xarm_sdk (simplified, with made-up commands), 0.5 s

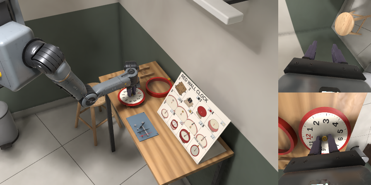R 512 -328 59, 0 0 -100, -95 32 0, 25. L 416 227 129, 82 2 -57, -57 20 -80, 50. Base. Camera -573 -1083 1279, 62 40 -68, 54 -84 0
right.set_servo_cartesian([512.4, -327.6, 59.2, -179.8, 0.1, -108.8])
right.set_gripper_position(225)
left.set_servo_cartesian([416.0, 226.8, 129.0, -125.6, 9.8, -95.6])
left.set_gripper_position(453)
base.move(0.0, 0.0, 0.0)

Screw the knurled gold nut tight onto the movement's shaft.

right.set_servo_cartesian([512.0, -327.6, 59.3, -179.7, -0.1, -47.0])
left.set_servo_cartesian([416.1, 226.8, 129.1, -125.6, 9.8, -95.6])
base.move(0.0, 0.1, 0.0)
